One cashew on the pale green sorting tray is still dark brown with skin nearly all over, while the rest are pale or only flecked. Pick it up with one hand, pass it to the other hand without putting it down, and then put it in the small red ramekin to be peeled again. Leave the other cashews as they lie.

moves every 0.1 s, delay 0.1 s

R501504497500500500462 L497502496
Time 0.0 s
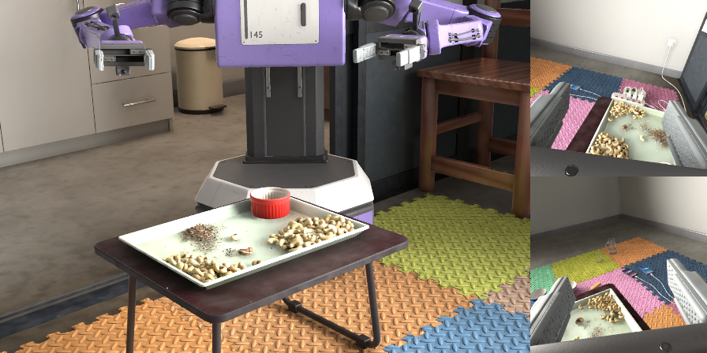C517 R426558647524508403403493475094e379552774 L557558645436508423423502564094e640556752

R507509492501499499500
R517518482504497500500
R531529469507495502500 L495502496
R540538461510494503500
R542544458511494505500e492444426
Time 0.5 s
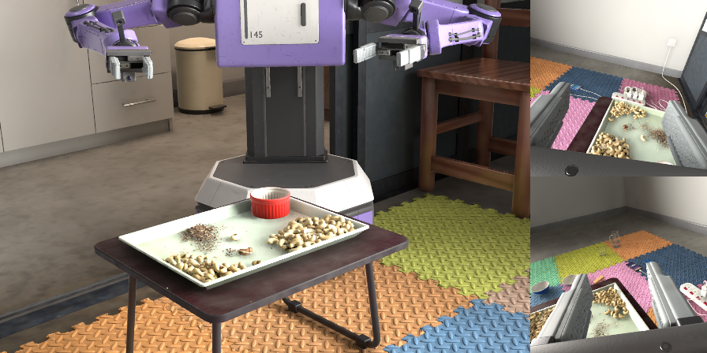C517 R431563641528513405404493471056e377550766 L556558645436508423423501564094e640556751

R541546458512494506500e502438423 L496502497
R542548459512493506500e515448423
R543549460513492505500
R542547461513492505500
R542547462513492506500
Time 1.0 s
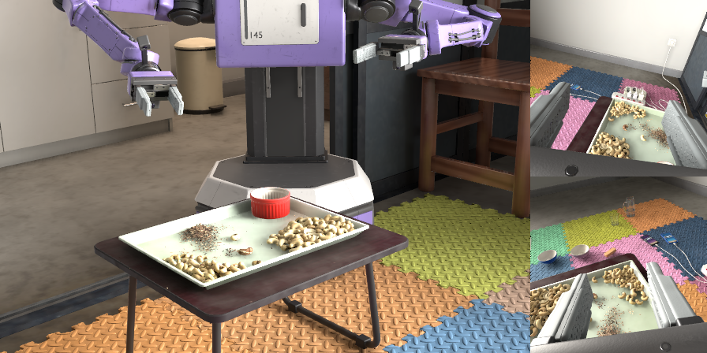C517 R449580625536531412409492460056e380527729 L556558645436508423423501564094e640556751

R542547462513491506500
R541548462513491506500
R540548463514491505500
R539550464514492505500
R538551464513492505500
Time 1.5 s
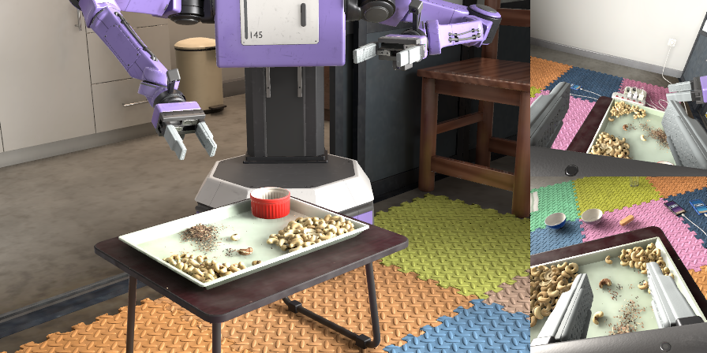C517 R466599609543550425415494447056e397526702 L556558645436508423423501564094e640556751

R537553465513492506500
R536555466512492505500
R534557468511493505500
R529556472510494504500
R523551476507495503500
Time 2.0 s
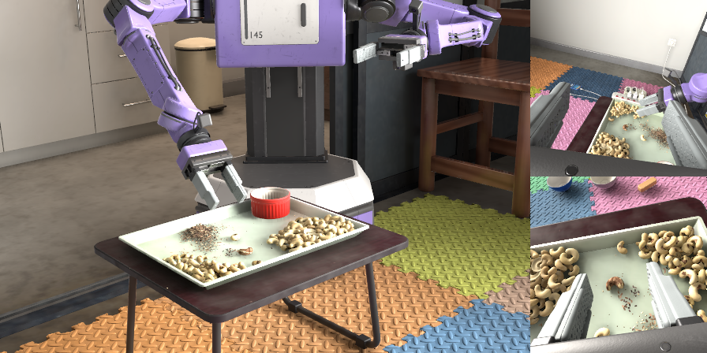C517 R481621596546565440422498437056e421537686 L556558645436508423423501564094e640556751

R516542482505497502500
R510533487
R506523491
hold
hold
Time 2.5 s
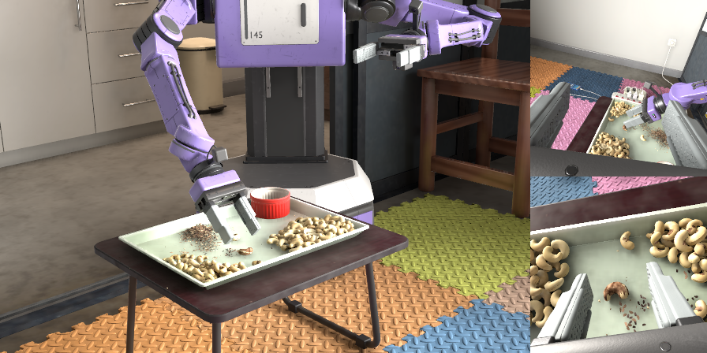C517 R487634591547570446424500435056e437553683 L556558645436508423423501564094e640556751

hold
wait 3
R500505494
R500506494
hold
hold
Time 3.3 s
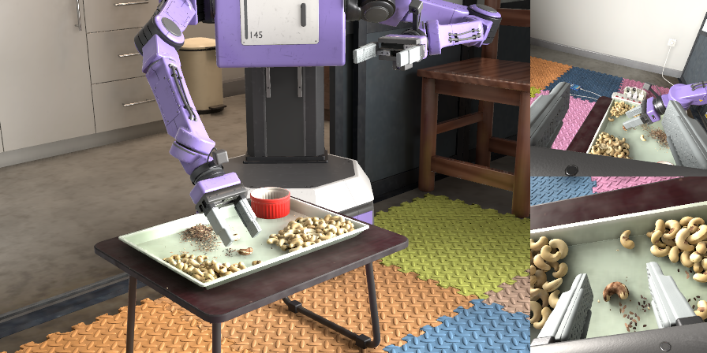C517 R487635591547570446424500435056e438554683 L556558645436508423423501564094e640556751

hold
R500504494500500500488
R501505494
R503507495
R504509496
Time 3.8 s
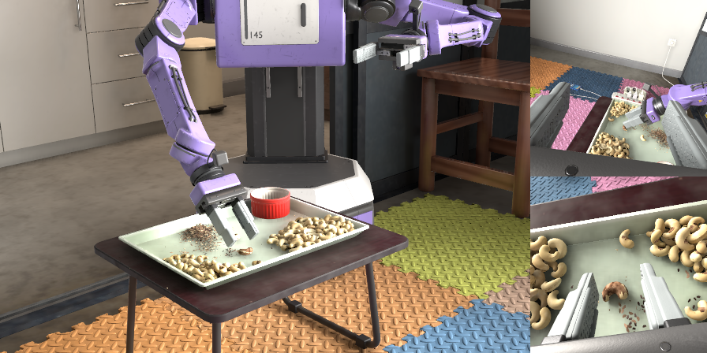C517 R487636591547570445424500435044e438555683 L556558645436508423423501564094e640556751

R504510496
R504510496
R504510496500500501500
R504510496
R502511495
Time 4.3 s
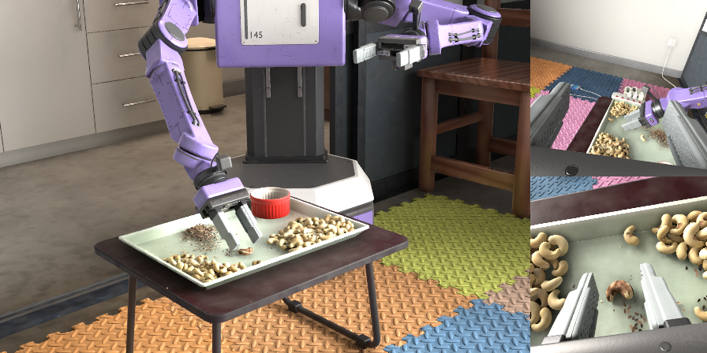C517 R488638591547570445424500435044e440557684 L556558645436508423423501564094e640556751

R501511495
R501510494
R501509494
R501508494
R501508494
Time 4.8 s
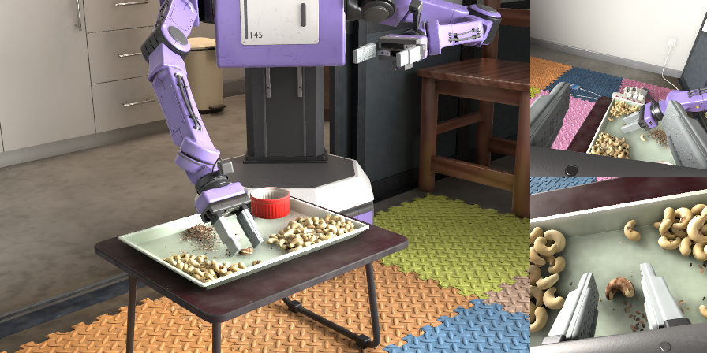C517 R488641592546570445424499435044e441559684 L556558645436508423423501564094e640556751

R501509494
R501509493
R501504494 L496502496
hold
hold
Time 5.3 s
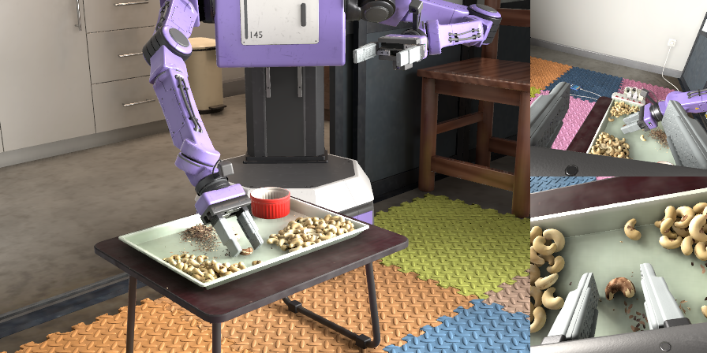C517 R489641592546570445424500435044e442560685 L556558645436508423423501564094e640556751

R500504494
hold
hold
R501504494500500500497
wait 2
R500504494
hold
R500504494500499500497
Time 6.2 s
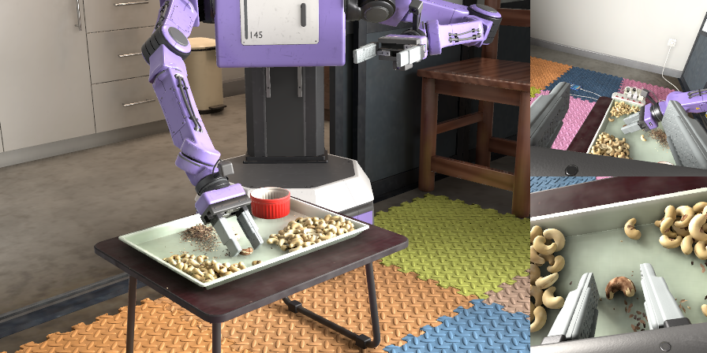C517 R489641592546570445424499435041e441560684 L556558645436508423423501564094e640556751

hold
R501504494500500500497
hold
R501504493500500500497
hold
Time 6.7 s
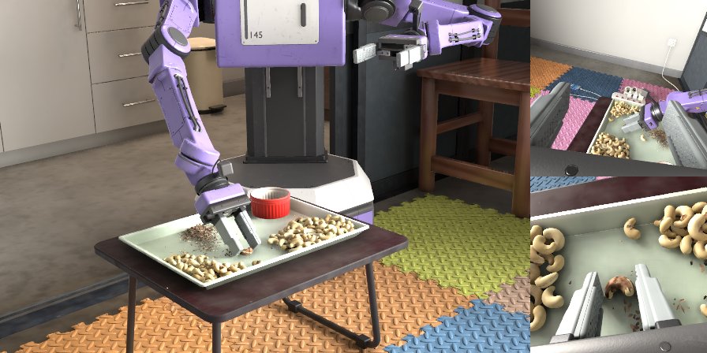C517 R488641592546570445424499435035e441560684 L556558645436508423423501564094e640556751

R501504494500500500497
hold
R501504494500500500497
hold
R501505494501499500497
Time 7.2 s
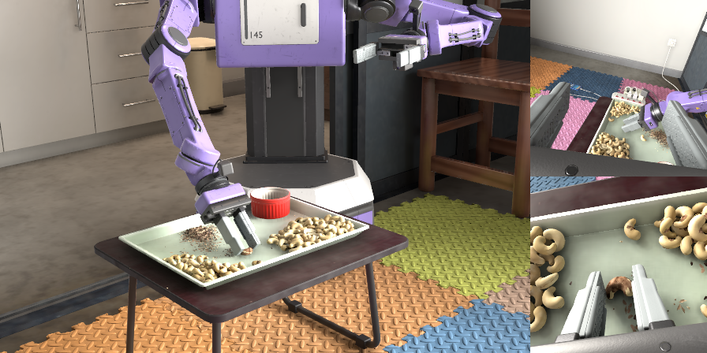C517 R488641592546570445424499435029e441559684 L556558645436508423423501564094e640556751

hold
R500504494500500500497
hold
hold
hold
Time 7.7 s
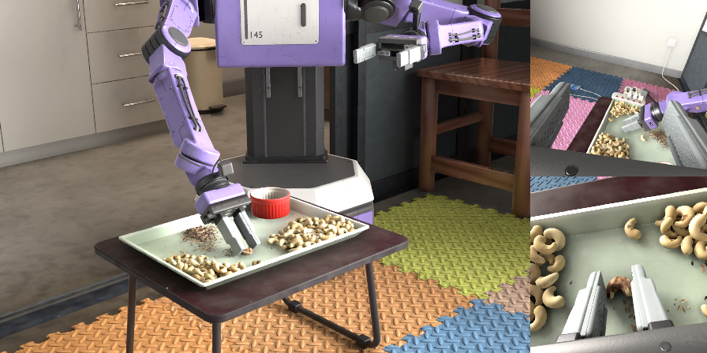C517 R488641592546570445424499435028e441560684 L556558645436508423423501564094e640556751

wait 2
R501495495 L491507496500502499460
R501486497502499499500 L486514493500504498460
R502479500507499495500 L477525488499508495460
R502477504512498490500 L470534484498513494463
R503478507515497487500 L466538480497515492500
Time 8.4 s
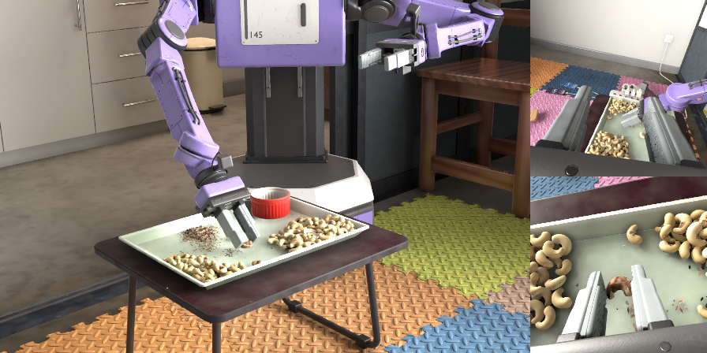C517 R489637593548570447424502435028e439555683 L554561644433509426426503567054e641553747

R503479509516497486500 L467545479498515490500e495433432
R503480510517497486500 L469547478498514488500e482436430
R504482512518497486500 L467550480498516488500e473457435
R503483514518496486500 L468548481498517488500e469473444
R504484515518496485500 L469545483498518489500
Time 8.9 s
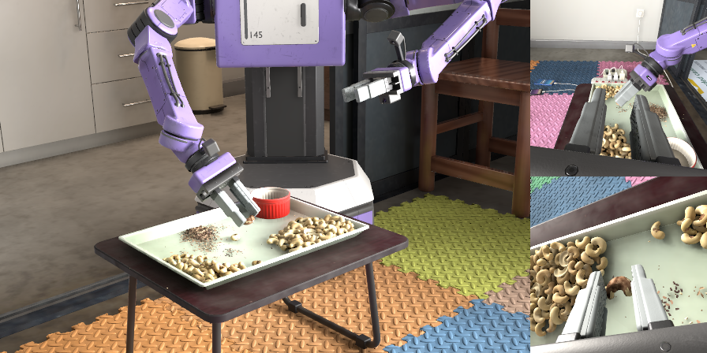C517 R490627598563570465430531436028e434549683 L541578637420516442444516581027e635526713

R503485516518496485500 L468544483497518488500
R503487517518497485500 L468544483497518488500
R503487518518497486500 L467543483497518488500
R503488518517497486500 L467543483498518488500
R502488519518497485500 L465543483498518488500
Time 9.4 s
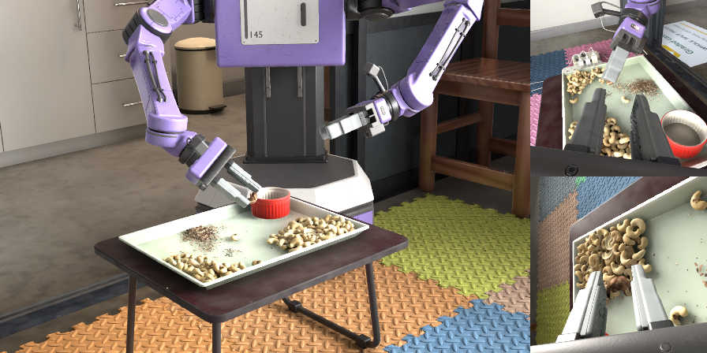C517 R491619607578561485442560445028e431549684 L527595630411528464471527592027e615524689

R503489520518496485500 L463543483497518488500
R502489522518496485500 L461539485497517489500
R502490523517496485500 L460534487497515490500
R502491521516497487500 L465525491498512492500
R501493518514497489500 L471515494499508494500
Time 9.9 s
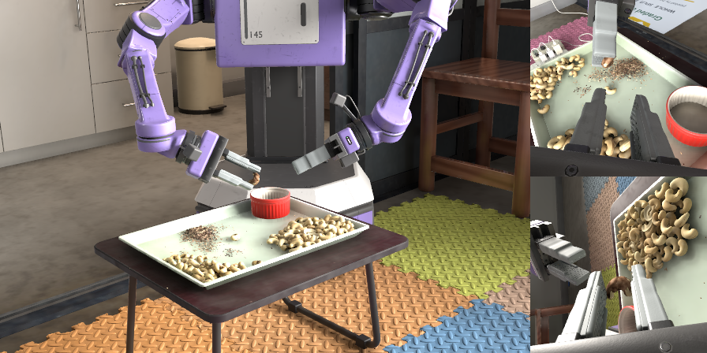C517 R493613618590544502460583461028e427552685 L510612625410542486501533594027e591531675

R501496511509498493500 L482508496499505497500
R500499504505499496500
R500502498
hold
hold
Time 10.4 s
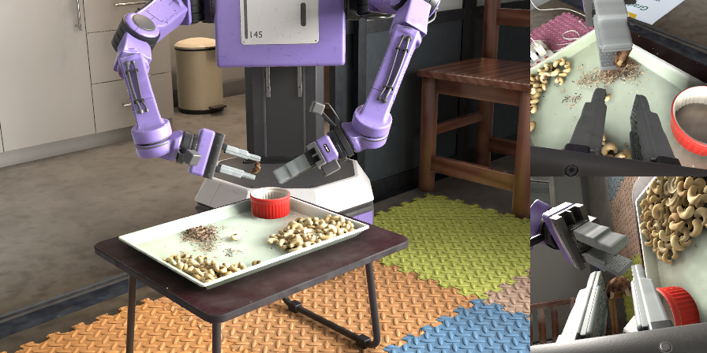C517 R493610625594534509470591471028e424553686 L503615624411546493511534593027e582533673

hold
hold
L500503496
L500504495
hold
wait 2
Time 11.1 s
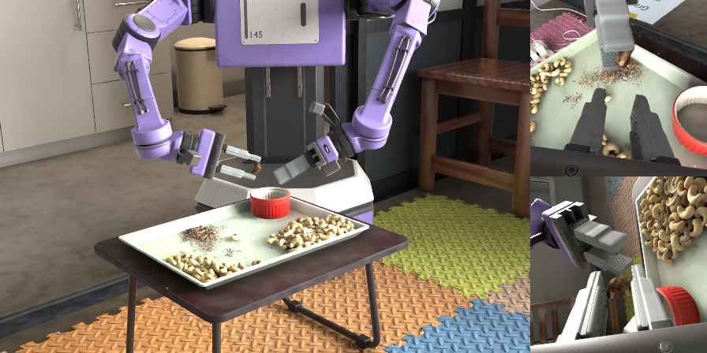C517 R493610625594534509470591471028e424553686 L503615624411546493510535593027e582534673

L494501498501500499500
L487499500
L483498501
L483498501501500499500
L485498500
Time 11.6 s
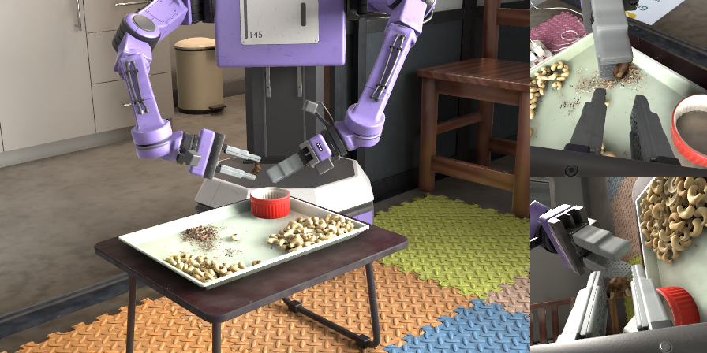C517 R493610625594534509470591471028e424553686 L499614625412547493511534594027e580533673

L488499499
L491500498
L493501498
hold
hold
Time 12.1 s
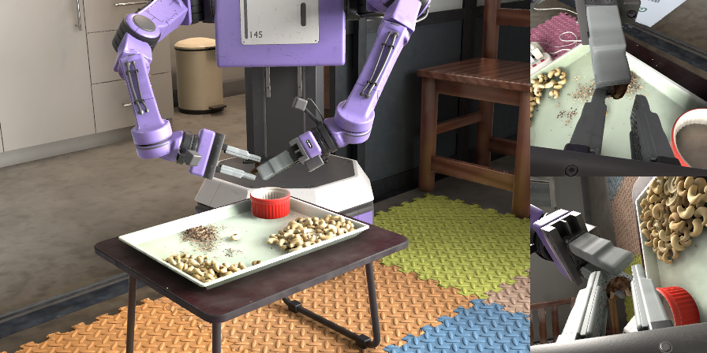C517 R493610625594534509470591471028e424553686 L494613625412547494511533594027e577532672

hold
L500502497500500500497
hold
L500502497500500500497
hold
L500503497500500500497
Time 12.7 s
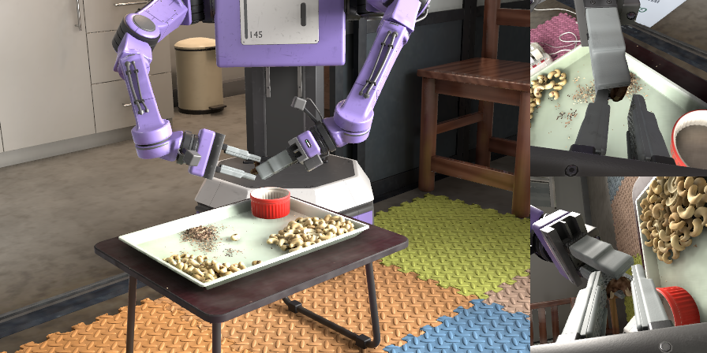C517 R493610625594534509470591471028e424553686 L494613626412547494511533594022e577532672

hold
L500503497500500500497
hold
L500503497500500500497
hold
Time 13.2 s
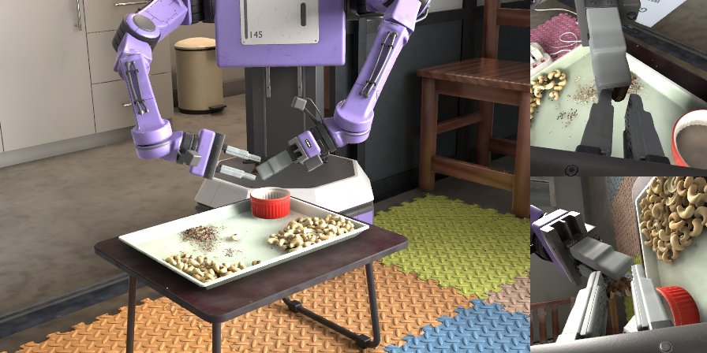C517 R493610625594534510470591471028e424553686 L494613625412547494511534594016e577532672

L500503497500500500497
hold
L500502497500500500497
hold
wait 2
R499503495500500500522
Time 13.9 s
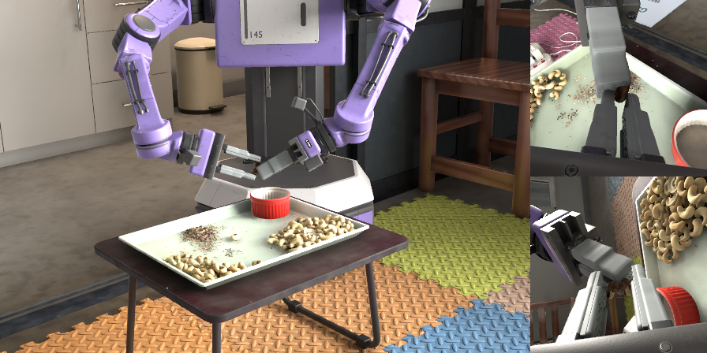C517 R493610625594534510470591471028e424553686 L494613625412547494511534593011e577532672

hold
hold
L500503497
R498503495 L504505498502499499500
R495502495 L513508500503497497500
R489500495 L517510504505493494500
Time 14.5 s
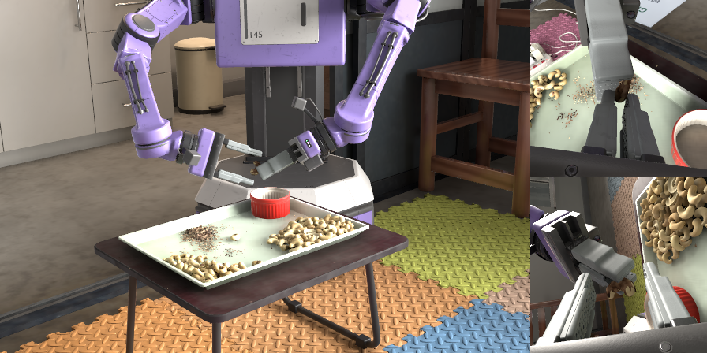C517 R493610625594534509470591471050e424553686 L494613626412547494511533594011e577532672

R483497496 L516511510507489491500e515465507
R478495496 L511511515509487489500
R474493496 L507512518510486488500
R472492495 L503511518511485488500
R471490495 L501511517511485487500
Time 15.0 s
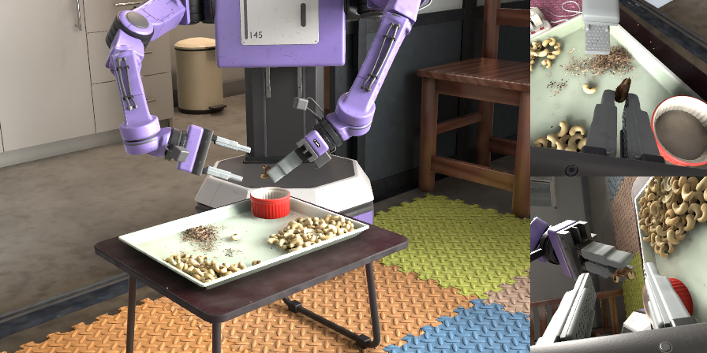C517 R486607625594534509470591471050e420551687 L500617631420559487501523597011e579524674

R472491495 L500510516511484487500
R474491495 L500510516510485487500
R478492494 L499509515510485488500
R483494494 L498509516510485488500
R489497495 L496510517510485488500
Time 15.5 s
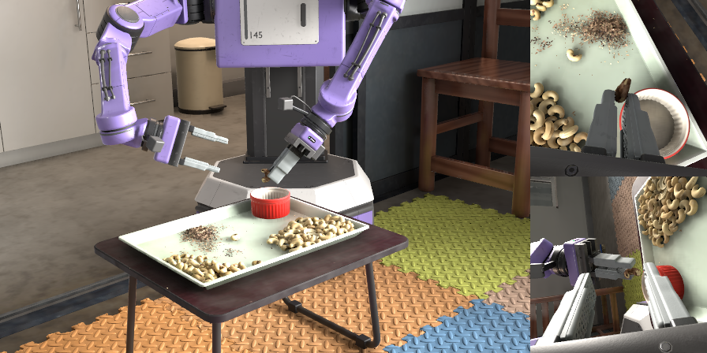C517 R475602625594534509470591471050e414548689 L500621639436574480481510598011e576517675

L496511518511485487500
R497502495 L497511515511486488500e508499501
Re483487508 L497512512509488490500
L498511507507491493500
L499508502
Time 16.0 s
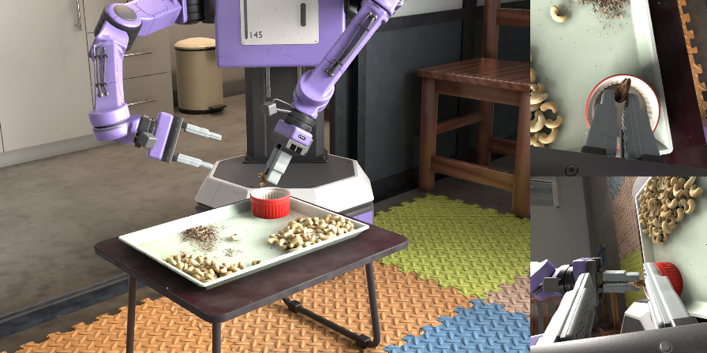C517 R473601625594534509470591471050e413547690 L498625648454587480462501593011e576519674

L500504498502498498500
hold
hold
hold
hold
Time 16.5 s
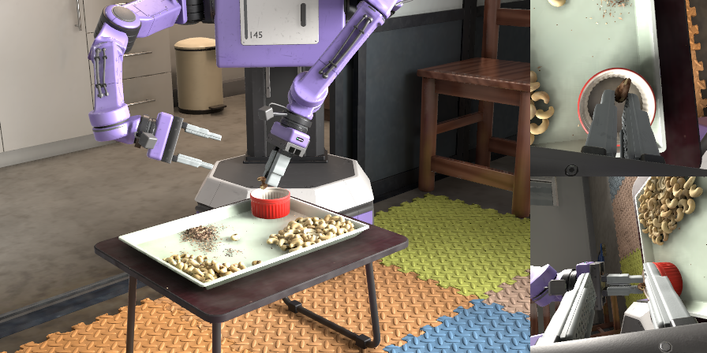C517 R473601625594534509470591471050e413548690 L498627649458589481458500591011e575520674

hold
L499501497
R499502495
hold
L500500497
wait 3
L497512496
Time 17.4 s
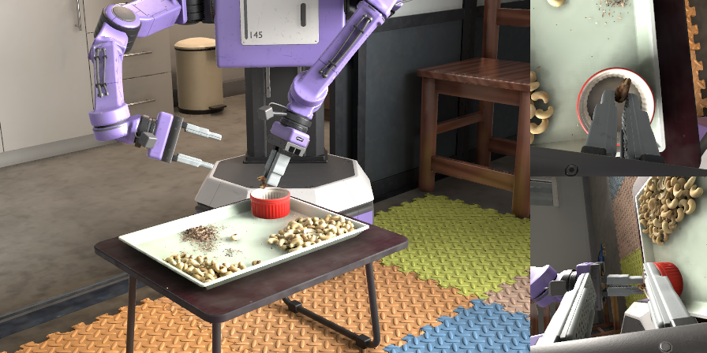C517 R473601625594534509470591471050e413548690 L498626650458589481458500591011e575520674

L495522495
L495529495
L496528495501500499500
L498523496
L499519497
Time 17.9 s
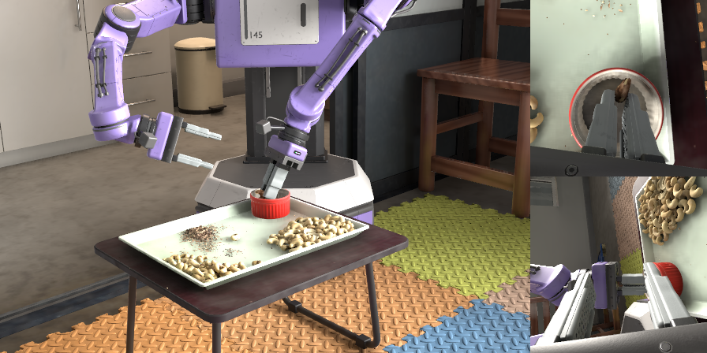C517 R473601625594534509470591471050e413548690 L497635649459589481458500591011e572526673

L500514496
L500510497
hold
L500504497
hold
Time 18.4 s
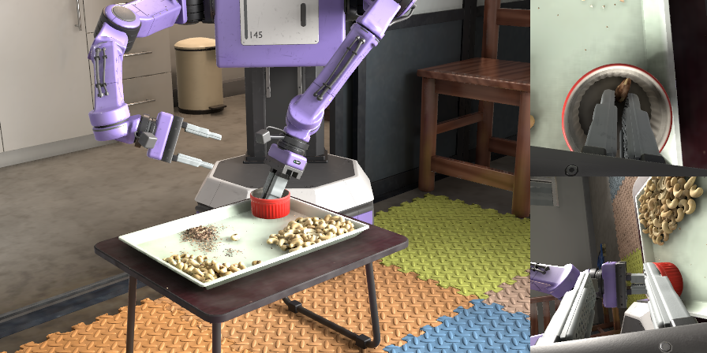C517 R473601625594534509470591471050e413548690 L497639649459589481458500591011e571530672

hold
L500503496500500499513
hold
hold
L499501497501500500500
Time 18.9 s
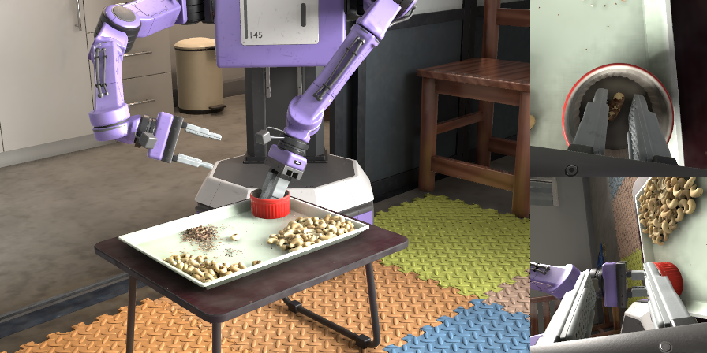C517 R473601625594534509470591471050e413548690 L497640649459589481458501591024e571530672

hold
L500497497
L502491498
L504481498
L506473500
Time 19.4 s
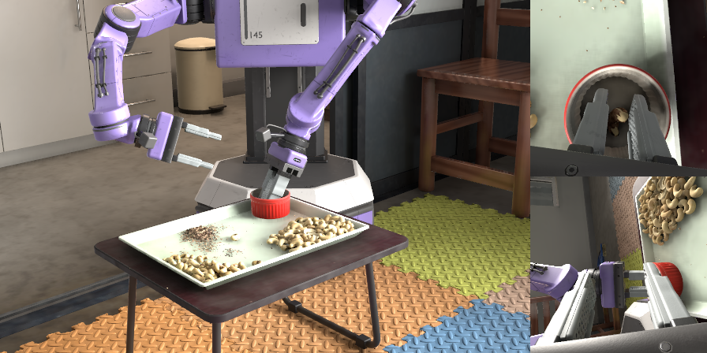C517 R473601625594534509470591471050e413548690 L497637649459589481458500591024e571529672

L509463502499501503500
L513456505498501506500
L516454507496501511500
L517457508494501515500
L517464508493500516500
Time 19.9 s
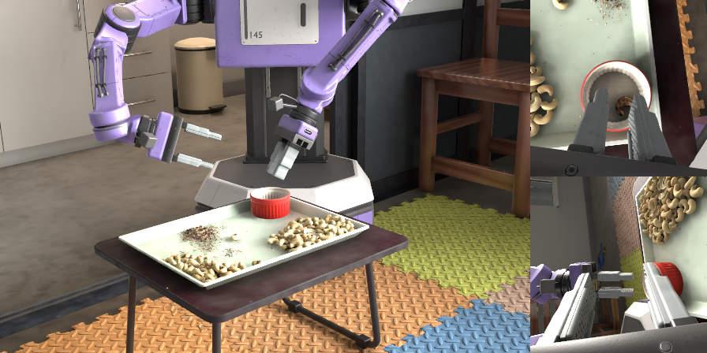C517 R473601625594534509470591471050e413548690 L502620652452585478459500591024e583518675

L517472506494500514500
L512484504496500509500
L506493501
hold
hold
